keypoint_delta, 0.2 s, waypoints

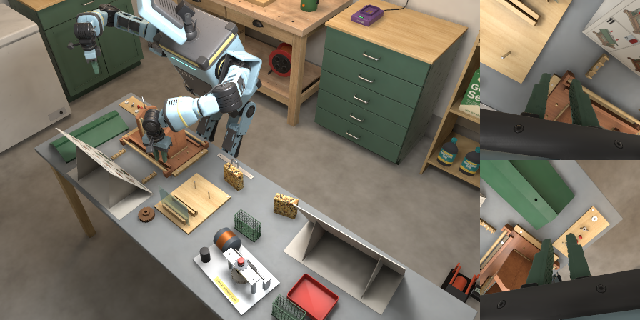R -736 1123 1732, 0 100 0, -26 0 97, 19. L -369 1241 1228, 0 100 0, -93 0 36, 26. Base. Camera 1440, -2 72 70, 100 3 0

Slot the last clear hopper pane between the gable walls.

R500501499500499501500499501 L510507463499501485505500512 B500500500
